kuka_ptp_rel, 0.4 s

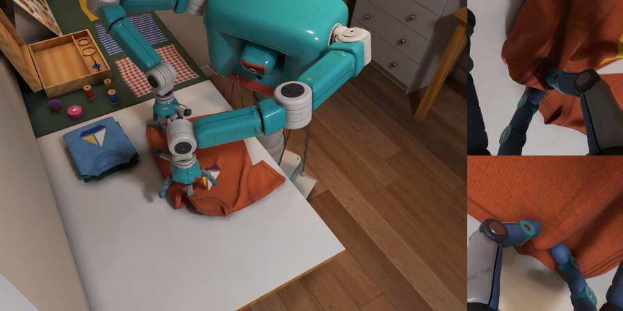R joints 101 55 -109 122 90 -58 128, 375 -190 13, 0 -1 -100, 71 -70 1, 17, tips 0 -14 123, 96 0 108, 0 16 123, -92 0 112. L joints 95 16 -82 45 -82 84 -86, 582 46 65, 0 0 -100, -67 -74 0, 2, tips 0 8 123, 75 0 122, 0 -7 123, -76 0 122. Torso joints 368. Base. Camera 1077 497 982, -55 -34 -76, -53 85 0

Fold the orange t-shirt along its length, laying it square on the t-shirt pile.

R: GRIP(5.8)
R: SET_thumb({thumb_x 0.0, thumb_y 4.8, thumb_z 0.8})
R: SET_middle({middle_x 0.0, middle_y -4.2, middle_z 0.9})
L: GRIP(0.1)
